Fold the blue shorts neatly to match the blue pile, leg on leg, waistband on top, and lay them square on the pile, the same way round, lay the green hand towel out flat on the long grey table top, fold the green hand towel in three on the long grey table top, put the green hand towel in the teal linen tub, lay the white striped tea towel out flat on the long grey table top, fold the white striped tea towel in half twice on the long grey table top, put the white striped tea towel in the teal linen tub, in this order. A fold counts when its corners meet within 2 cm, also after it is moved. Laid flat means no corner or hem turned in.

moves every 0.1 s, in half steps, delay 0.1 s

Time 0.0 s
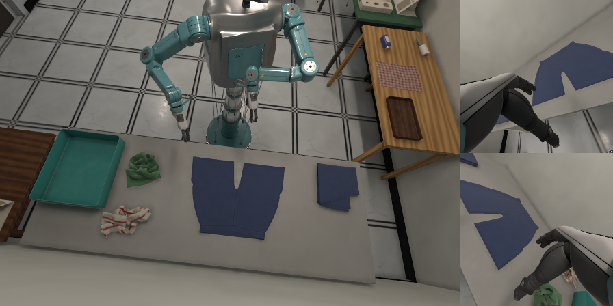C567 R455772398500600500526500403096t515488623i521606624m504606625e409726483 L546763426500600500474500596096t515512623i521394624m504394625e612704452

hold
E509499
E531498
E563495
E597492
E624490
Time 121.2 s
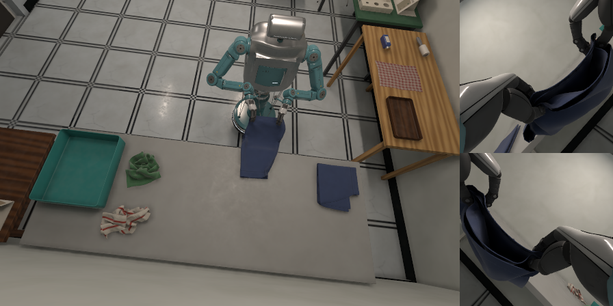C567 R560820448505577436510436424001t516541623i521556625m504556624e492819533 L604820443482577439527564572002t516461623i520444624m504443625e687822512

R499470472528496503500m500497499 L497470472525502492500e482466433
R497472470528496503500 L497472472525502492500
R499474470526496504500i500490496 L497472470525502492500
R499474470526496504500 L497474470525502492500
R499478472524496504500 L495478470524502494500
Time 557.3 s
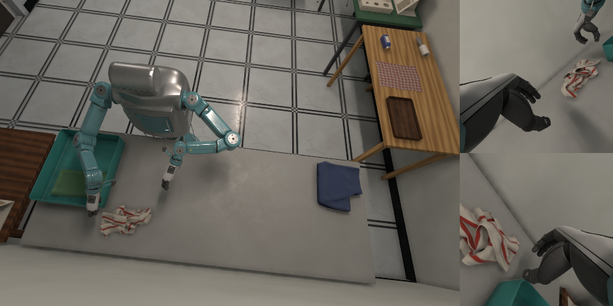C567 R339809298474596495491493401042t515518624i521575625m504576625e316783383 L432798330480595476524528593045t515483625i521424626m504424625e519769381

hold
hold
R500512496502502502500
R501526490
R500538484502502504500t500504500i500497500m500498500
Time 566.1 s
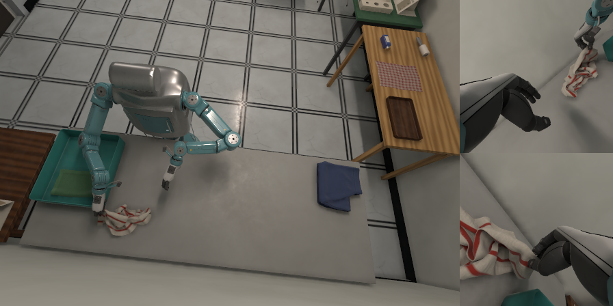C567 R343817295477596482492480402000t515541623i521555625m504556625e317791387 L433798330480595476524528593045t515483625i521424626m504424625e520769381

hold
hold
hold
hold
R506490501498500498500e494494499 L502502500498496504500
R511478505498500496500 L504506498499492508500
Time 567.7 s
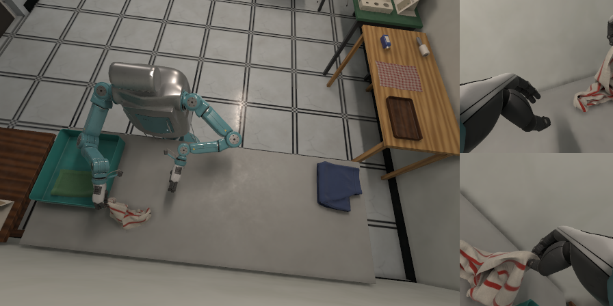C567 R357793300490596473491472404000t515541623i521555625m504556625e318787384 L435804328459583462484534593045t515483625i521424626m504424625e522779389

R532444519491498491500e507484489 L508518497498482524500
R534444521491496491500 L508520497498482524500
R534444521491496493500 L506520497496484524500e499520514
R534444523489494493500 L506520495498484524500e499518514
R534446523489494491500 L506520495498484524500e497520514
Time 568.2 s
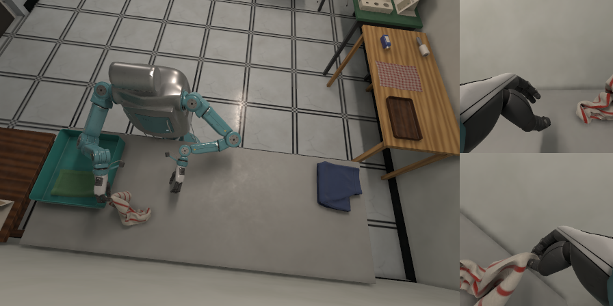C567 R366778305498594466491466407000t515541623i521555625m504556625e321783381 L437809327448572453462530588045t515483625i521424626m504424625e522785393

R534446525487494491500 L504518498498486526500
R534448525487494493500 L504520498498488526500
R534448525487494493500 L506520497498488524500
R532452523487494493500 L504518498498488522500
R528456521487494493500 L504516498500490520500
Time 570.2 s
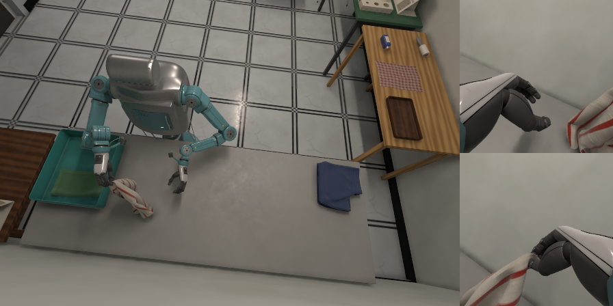C567 R381744316512585448495449414000t515541623i521555625m504556625e332771379 L438804325436549441438513578045t515483625i521424626m504424625e514795410

R500456500e513462511 L500456502e475484529
R500458500e511464511 L500458500e474484527
R500460500e509464511 L500460500e474482525
R500460498e511464509 L500460500e470484525
R500460498e511464509 L500462500e470484525
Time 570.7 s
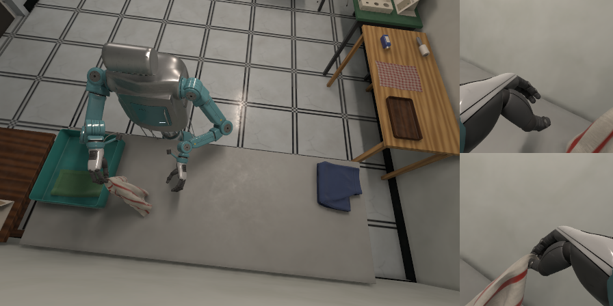C567 R381733316512585448495448414000t515540623i521555625m504556625e335761382 L438794325436549441438513578045t515483625i521424626m504424625e508791418

R500462500e511466509 L500464500e468484525
R500462500e513468511 L500462500e462486526
R500464498e515470511 L500464500e453488531
R500472498e513474515 L500472500e449488535
Re513488513 L500486500502500500500e447498531
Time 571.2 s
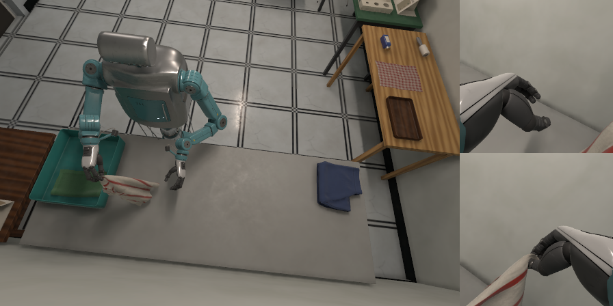C567 R381722315512585448495448414000t515540623i521555625m504556625e339752384 L438783325436549441438513578045t515483625i521424626m504424625e499787425

R500498500 Le462508520
hold
hold
hold
hold
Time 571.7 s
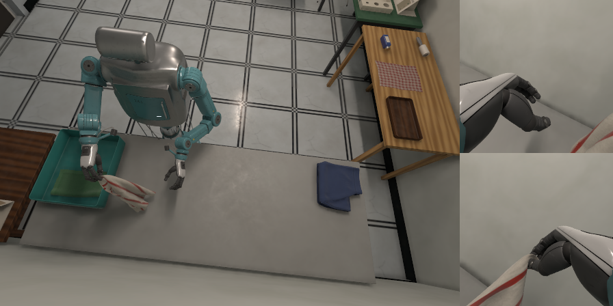C567 R381721315512585448495449414000t515540623i521555625m504556625e340751386 L438781325436550442439512578045t515483625i521424626m504424625e491787429

E500496
E500479
E500458
E500446
E500455
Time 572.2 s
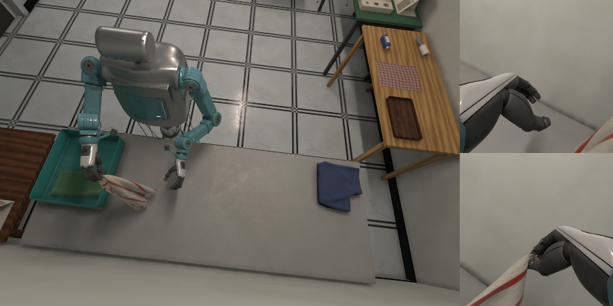C567 R381721315512585448495448414000t515540623i521555625m504556625e340751386 L438781325436550442438512578045t515483625i521424626m504424625e491787429

hold
hold
hold
hold
hold
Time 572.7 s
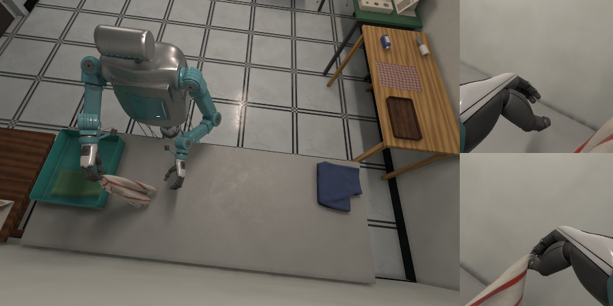C567 R381721315512585448495448414000t515540623i521555625m504556625e340751386 L438781325436550442438512578045t515483625i521424626m504424625e491787429

hold
hold
hold
hold
hold
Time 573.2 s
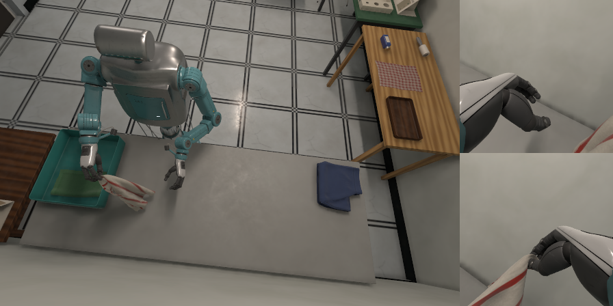C567 R381721315512585448495448414000t515540623i521555625m504556625e340751386 L438781325436550442438512578045t515483625i521424626m504424625e491787429

hold
hold
hold
hold
hold
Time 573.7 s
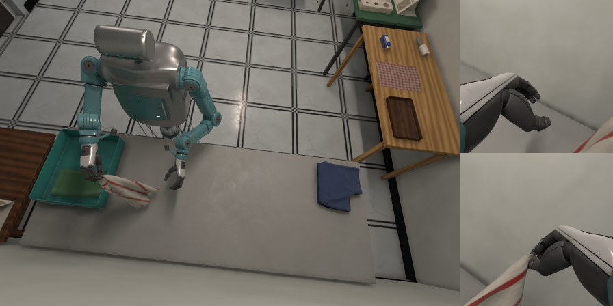C567 R381721315512585448495448414000t515540623i521555625m504556625e340751386 L438781325436550442438512578045t515483625i521424626m504424625e491787429

hold
hold
hold
hold
hold
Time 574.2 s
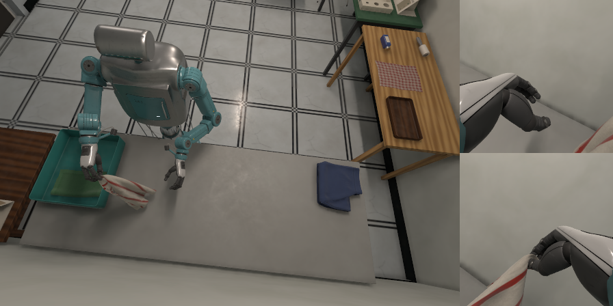C567 R381721315512585448495448414000t515540623i521555625m504556625e340751386 L438781325436550442438512578045t515483625i521424626m504424625e491787429

hold
hold
hold
hold
hold
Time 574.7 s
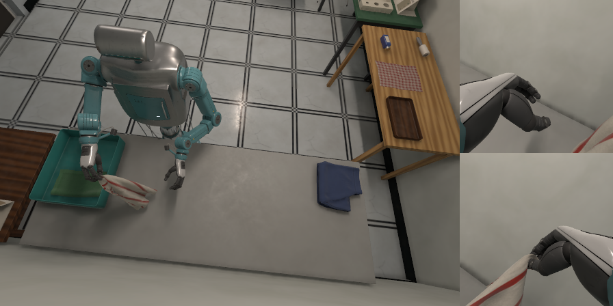C567 R381721315512585448495448414000t515540623i521555625m504556625e340751386 L438781325436550442438512578045t515483625i521424626m504424625e491787429

hold
hold
hold
hold
hold
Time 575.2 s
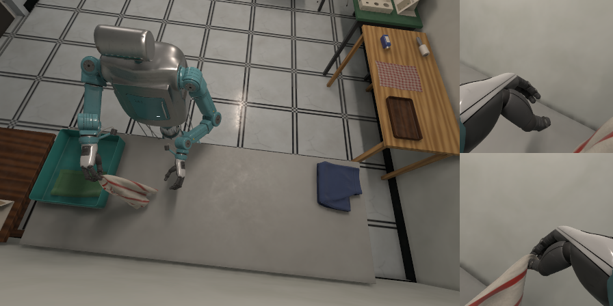C567 R381721315512585448495448414000t515540623i521555625m504556625e340751386 L438781325436550442438512578045t515483625i521424626m504424625e491787429

hold
hold
hold
hold
hold
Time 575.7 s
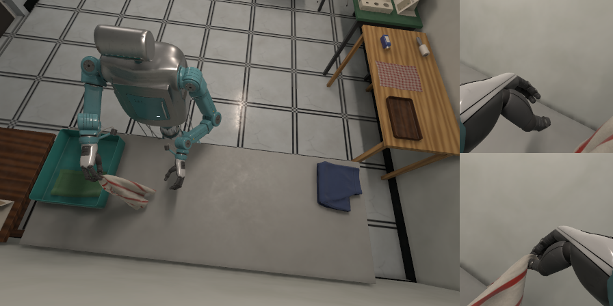C567 R381721315512585448495448414000t515540623i521555625m504556625e340751386 L438781325436550442438512578045t515483625i521424626m504424625e491787429

hold
hold
hold
hold
hold
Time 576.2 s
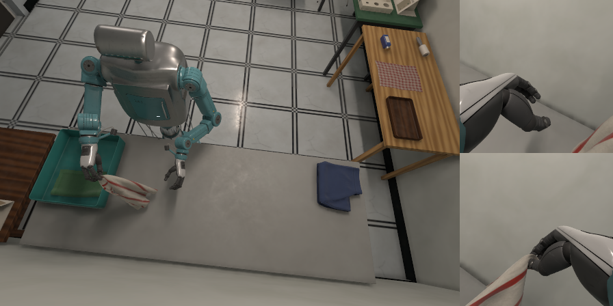C567 R381721315512585448495448414000t515540623i521555625m504556625e340751386 L438781325436550442438512578045t515483625i521424626m504424625e491787429

hold
hold
hold
hold
hold
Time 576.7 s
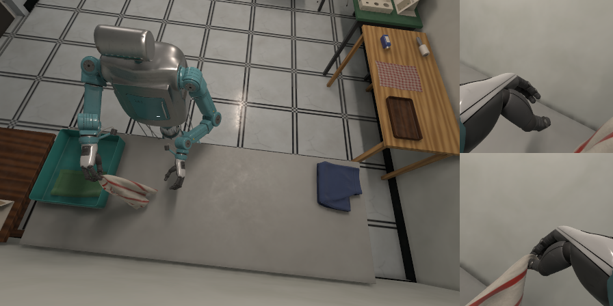C567 R381721315512585448495448414000t515540623i521555625m504556625e340751386 L438781325436550442438512578045t515483625i521424626m504424625e491787429

hold
hold
hold
hold
hold
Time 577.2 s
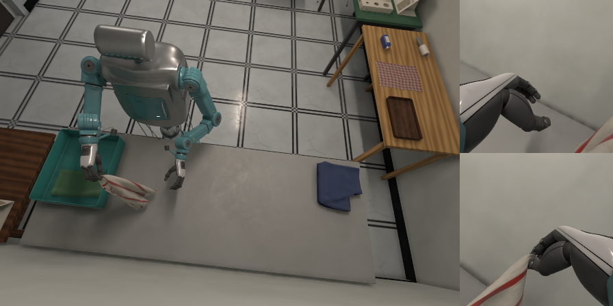C567 R381721315512585448495448414000t515540623i521555625m504556625e340751386 L438781325436550442438512578045t515483625i521424626m504424625e491787429

hold
hold
hold
hold
hold
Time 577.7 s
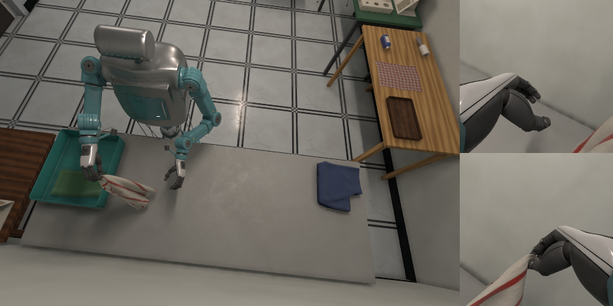C567 R381721315512585448495448414000t515540623i521555625m504556625e340751386 L438781325436550442438512578045t515483625i521424626m504424625e491787429

hold
hold
hold
hold
hold
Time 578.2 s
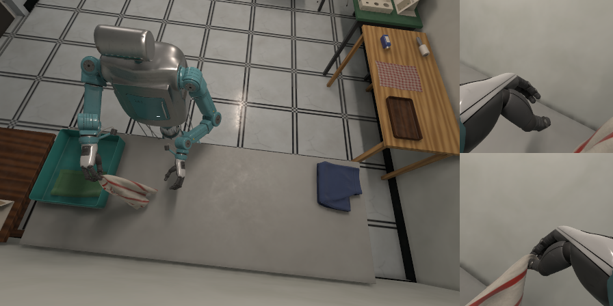C567 R381721315512585448495448414000t515540623i521555625m504556625e340751386 L438781325436550442438512578045t515483625i521424626m504424625e491787429

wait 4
R500498500500496500500 L500498500494502497500
R500496502500492500500e484494500 L500496502487506493500
R500496502498488502500e474492500 L500496502483510490500
R500496504498486502500e470492501 L500496504479512488500
R500496504498482502500e464490501 L500494504475512486500
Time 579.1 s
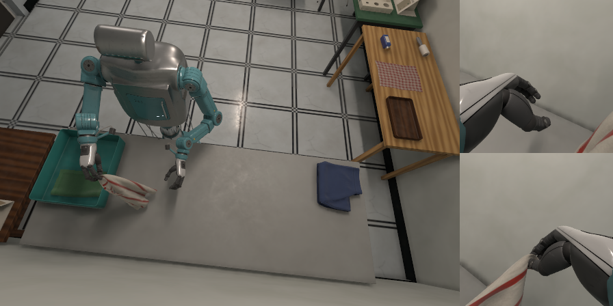C567 R381720315514585449499448414000t515540623i521555625m504556625e337750386 L438780325436549440441519579045t515483625i521424626m504424625e493787431

R500494504498480502500e456486502 L500492504472514485500t500499500i500501500m500501500
R500494504496480502500e454484502 L500492502470514483500
R500494504496480502500 L500492504470514481500
R500494502496478504500 L500494504470514481500
R500494502496478504500 L500492504470516483500t500499500
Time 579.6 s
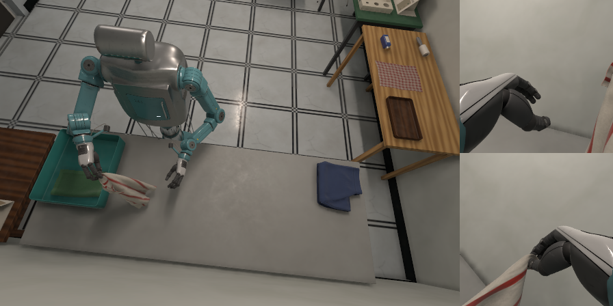C567 R382719316520584449516446417000t515540623i521555625m504556625e327747386 L438778326435542437457548576043t515482625i521424626m504424625e497786435

R500494504496480502500 L500494504472514483500
R500496504496480502500 L500492504472514481500
R500496504494480503500 L500492504472514481500
R500496502494478505500 L500494504472514481500i500501500m500501500
R500494504494478505500 L500494504472514481500
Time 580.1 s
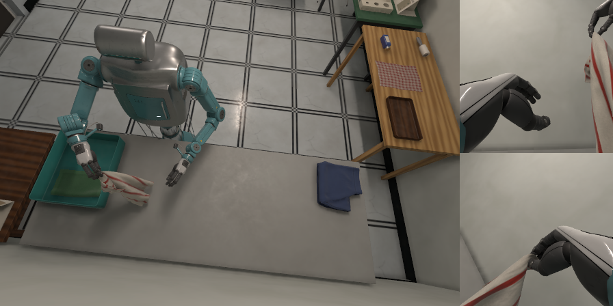C567 R382717317527582451533444424000t515540623i521555625m504556625e323747388 L438776327433537435478573565042t515482625i521425626m504425625e497786437

R500494504496480504500 L501494506472514481500
R500496504494480505500 L500492504472512481500
R500496504494478505500 L500492504472512481500
R500496504494478503500 L500492504472514481500
R500494502494480503500 L502492504472514481500t500499500e493500487
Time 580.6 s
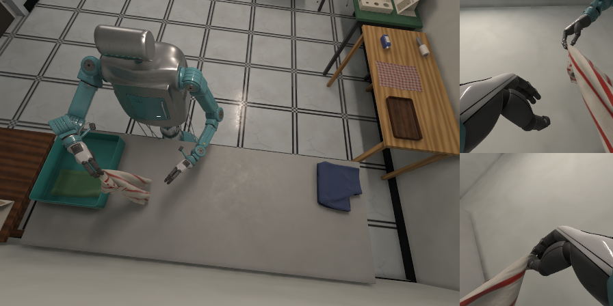C567 R382716318533582452548442434000t515540623i521555625m504556625e320746388 L438774328432533434497588547041t515482625i521425626m504425625e495787436

R500494502492480505500 L502494504472514479500
R500496504492478505500 L500494504472512479500
R500496504492478505500 L500494504472512481500
R500496504494478505500 L500492504472512481500
R500496504492478505500 L501492506472514479500
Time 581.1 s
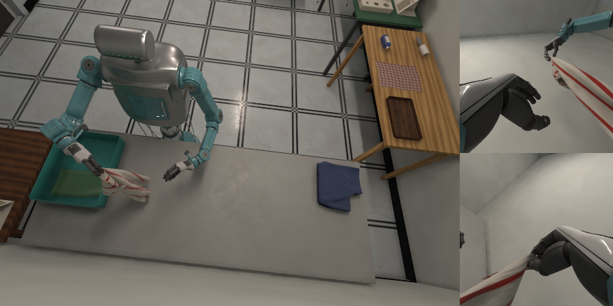C567 R383715319539580454561441448000t516540623i521555625m504556624e318745389 L438772329430528435519596522041t515481625i521425626m504425625e494786432

R500498504492480505500 L501494506472514479500
R500496504492480505500 L500494504472512479500
R502496504492478505500 L500492504472512479500
R502496504492478505500 L498494504474512478500
R500496504490478505500 L499494506474514480500
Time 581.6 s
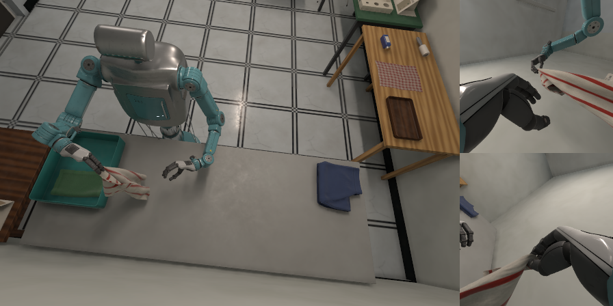C567 R383714321544579457573441467000t516540623i521555625m504556624e318743388 L438770330427525436540591490041t515481625i521425626m504425625e497784425

R500496504490478505500 L499494506472514481500
R500496504492478505500 L499492506472514481500
R500496502492480505500 L496492504472512481500
R500498502490480505500 L496494504472512479500
R500498504490478505500 L497494506472514481500
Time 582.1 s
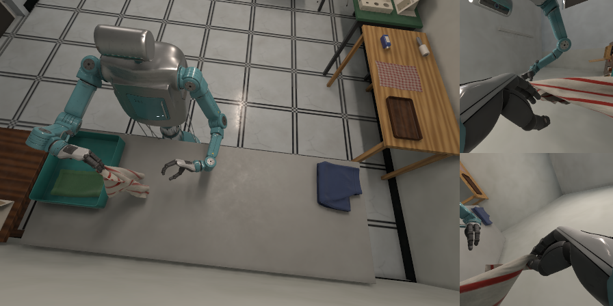C567 R384713322549577460581442487000t516540623i521555625m504556624e320740386 L438768332424522439552577463041t515481625i521425626m504425625e500781419

R500496504490478505500 L497494506472514481500
R500496504490478505500 L497494506470512481500
R500498504490478505500 L497494506470512481500
R500496504488478505500 L497494508472514481500
R502496502488478505500 L497494506472514481500
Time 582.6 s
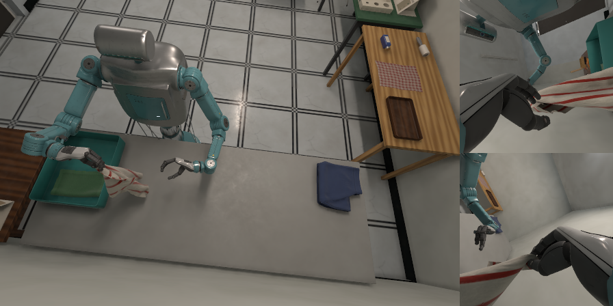C567 R384712323554576463583446509000t516540623i521555625m504556624e322736384 L437767334421520442558553439041t515481625i521425626m504425625e503777412

R502498502490478505500 L497494506470514483500e500488478
R500498504490478505500 L495494507470514483500
R500498504488478503500 L495494507470514483500
R500498504488478503500 L495494507470514483500
R500498504490480505500 L497494506472512485500
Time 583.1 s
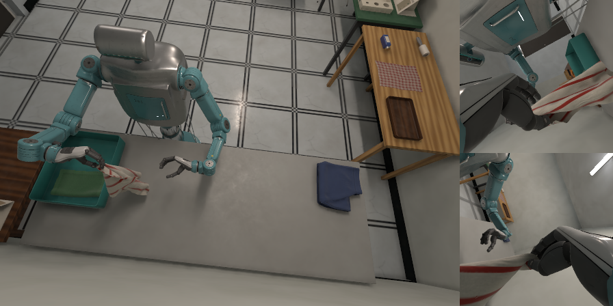C567 R384711324558574467581451532000t516540623i521555625m504556624e326731382 L435765336417518447556525421041t515481625i521425626m504425625e504773407

R502498504490482505500e505474493 L497494506475510486500
R500498502492486503500 L496496504481508490500
R498498502494490501500e498482496 L496498502485508491500
R500498500496494500500 L498498502
hold
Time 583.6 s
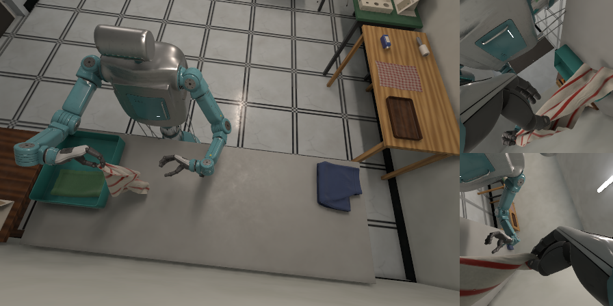C567 R385711325561573470576456547000t516540623i521555625m504556624e327725380 L434764337414517451550501413041t515481625i521425626m504425625e505770403

hold
hold
hold
hold
hold
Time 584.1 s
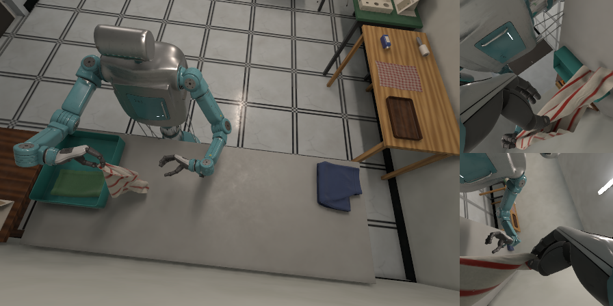C567 R385711324561573470576457548000t516540623i521555625m504556624e327724380 L434764338414517452549500413041t515481625i521425626m504425625e505770403

hold
hold
hold
hold
hold
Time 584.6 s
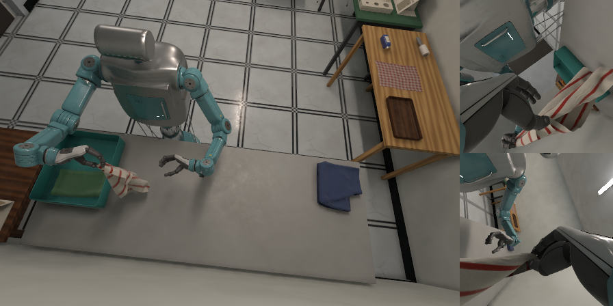C567 R385711324561573470576457548000t516540623i521555625m504556624e327724380 L434764338414517452549500413041t515481625i521425626m504425625e505770403

hold
hold
hold
hold
hold
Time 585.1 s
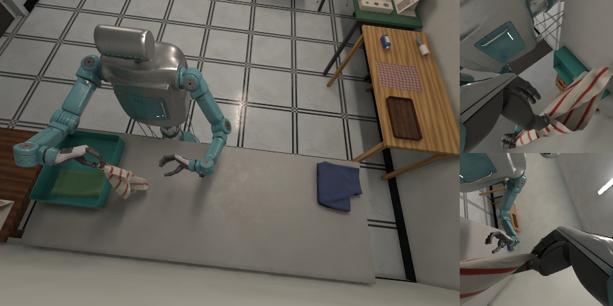C567 R385711324561573470576457548000t516540623i521555625m504556624e327724380 L434764338414517452549500413041t515481625i521425626m504425625e505770403

hold
hold
hold
hold
hold
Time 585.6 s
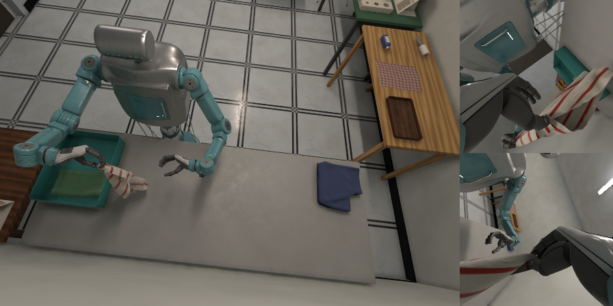C567 R385711324561573470576457548000t516540623i521555625m504556624e327724380 L434764338414517452549500413041t515481625i521425626m504425625e505770403

hold
hold
hold
hold
hold
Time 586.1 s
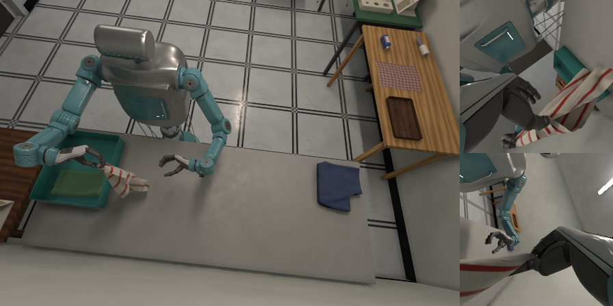C567 R385711324561573470576457548000t516540623i521555625m504556624e327724380 L434764338414517452549500413041t515481625i521425626m504425625e505770403

hold
hold
hold
hold
hold
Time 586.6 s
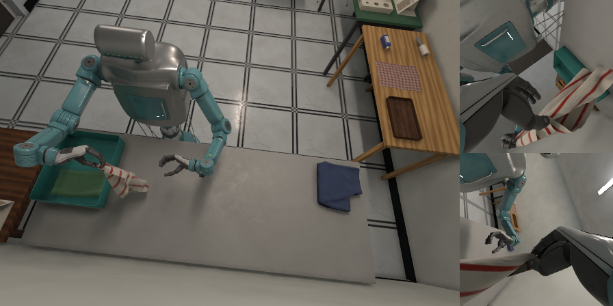C567 R385711324561573470576457548000t516540623i521555625m504556624e327724380 L434764338414517452549500413041t515481625i521425626m504425625e505770403

hold
hold
hold
hold
hold
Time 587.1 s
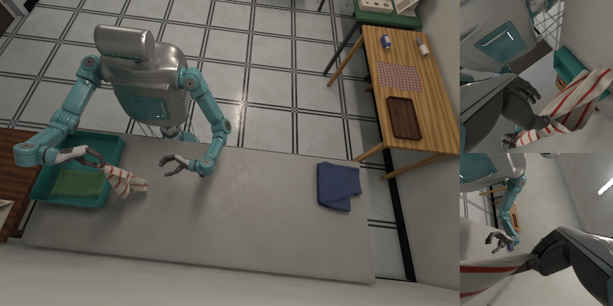C567 R385711324561573470576457548000t516540623i521555625m504556624e327724380 L434764338414517452549500413041t515481625i521425626m504425625e505770403

hold
hold
hold
hold
hold
R500500502500498500500 L502504500504500504500
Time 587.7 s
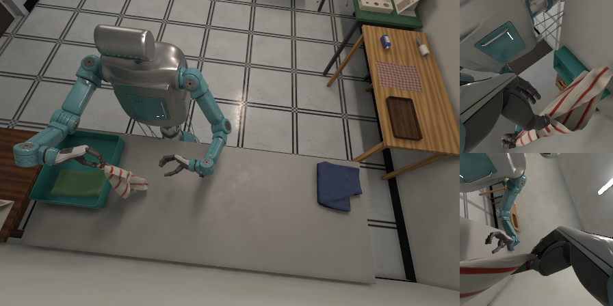C567 R385711324561573470576457548000t516540623i521555625m504556624e327724380 L434764338414517452549500413041t515481625i521425626m504425625e505770403

R500500504 L502510500513500505500
R498498504500498500500 L504514502521500508500
R499498506500498500500 L504518502527500510500
R499498506500496500500 L504520502531502513500
R501498508 L504522502533502513500
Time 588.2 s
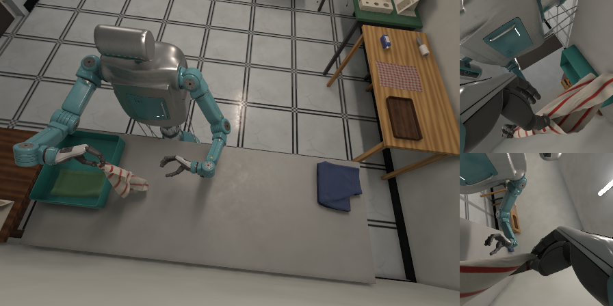C567 R384711325561573471575457549000t516540623i521555625m504556624e327725380 L435766338413519454549515414041t515481625i521425626m504425625e504771404

R501498508500496500500 L506522501535500511500
R499498508 L504522502535500511500
R499496508500496500500 L504522500535500511500
R499498506 L502522500535500511500
R501498506500496500500 L502522502537500509500
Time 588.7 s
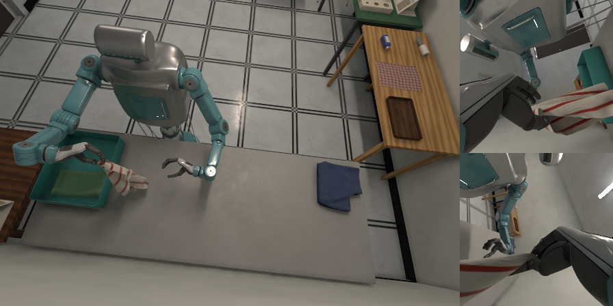C567 R384710328562573473574457552000t516540623i521555625m504556624e327725380 L436773338410523462544549425041t515481625i521425626m504425625e502773404

R501498508500496500500 L502522502537500509500
R499496508500496500500 L504522500537500509500
R499498508500496500500 L502522500537500509500
R499498508500496500500 L502522500537500507500
R499498508500496500500 L502522500537498505500e491510507
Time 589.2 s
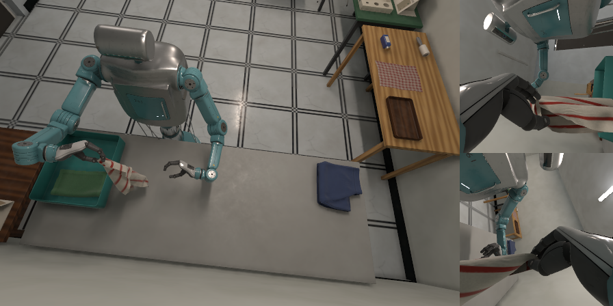C567 R384709330563573475572457554000t516540623i521555625m504556624e327725380 L437778339408527470540572444041t515481625i521425626m504425625e500774405

R499498508502496500500 L502520500537498505500
R501498508 L500520500537498505500
R501498506500496500500 L500520500537500505500
R499498506 L500520500537500505500
R499496508500496500500 L500520500536498503500
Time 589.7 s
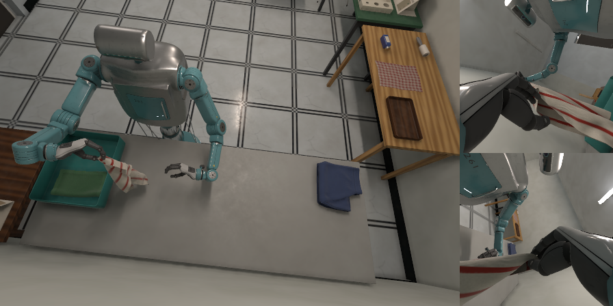C567 R384709332564573478570456557000t516540623i521555625m504556624e327725380 L437785339407532481536590475041t515481625i521425626m504425625e498776406

R499498508500496502500 L500520500536498503500
R501498508500496500500 L500520500538498502500
R501498508500496500500 L500520498538498500500
R499498508500496500500 L498518498536498501500
R499496508 L496518498536498501500
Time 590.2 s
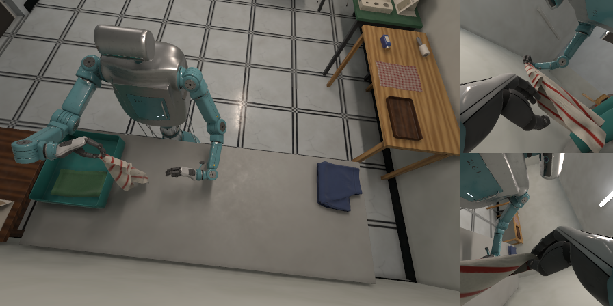C567 R384708334565574480568457559000t516540623i521555625m504556624e327725380 L437790339407535491535593507041t515481625i521425626m504425625e498777408

R501498506500496500500 L494520499538500498500
R501498506 L492520499538500498500
R501498508500496500500 L490518499536498497500
R499498508500496500500 L488518501536498497500
R499498508500496500500 L486518499538498496500
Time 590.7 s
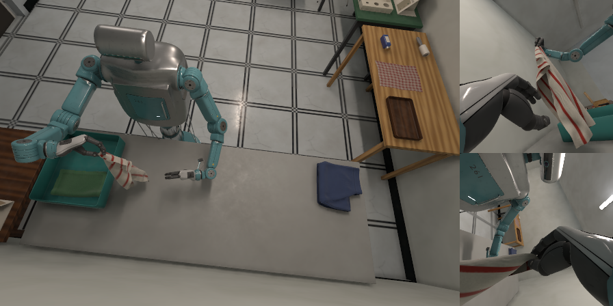C567 R384708336565574481566457561000t516540623i521555625m504556624e327725380 L435795340407538502536586536041t515481625i521425626m504425625e500778410

R499498506500496500500 L484518500538498494500
R499498506 L482518500536498495500
R499496508500496500500 L482518500536500495500
R499498508e492496501 L480518500537500492500e502498498
R501498508500496500500e488494503 L478516500537500490500
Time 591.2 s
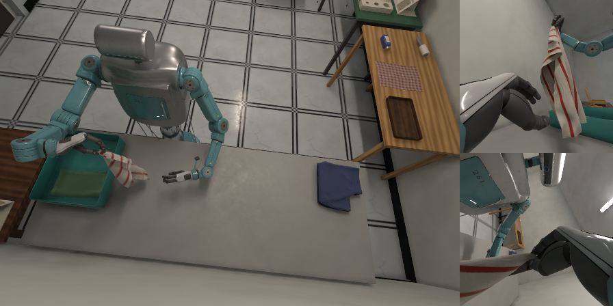C567 R384707338566574484564457564000t516540623i521555625m504556624e327725380 L430800340409539516539565565041t515481625i521425626m504425625e501777411

R501498508e488496503 L476518500535498491500
R501496508500496500500e492492501 L476516500535498491500
R499496506 L476518500535500491500
R499498506500496500500 L476516500535500491500t500501500m500499500
R499498506500496500500 L474516498535500489500
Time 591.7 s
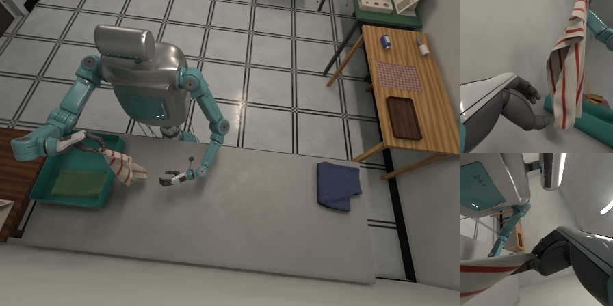C567 R384706340566574485562457565000t516540623i521555625m504556624e325723381 L425804341412540527543540581041t515481625i521425626m504425625e503775408

R501498508500496500500 L474516498535500489500
R501498508 L476516500533500489500
R501498506500498500500 L478514500529500489500
R498498504500498500500 L482510500523500490500
R498498504 L486508499517500492500
